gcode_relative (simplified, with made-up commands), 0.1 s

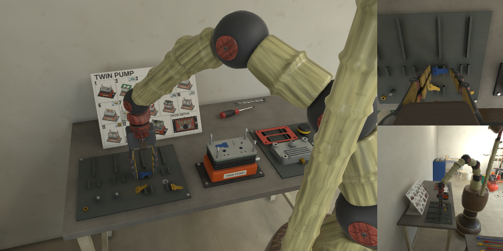R 500 453 841, -2 0 -100, 12 -99 0, 55. Base. Camera -275 417 1582, 80 -12 -59, -15 -99 0

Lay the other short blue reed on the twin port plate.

G91 G1 X-1.0 Y0.3 Z4.3 A0.0 B-0.6 C0.0 S55.2
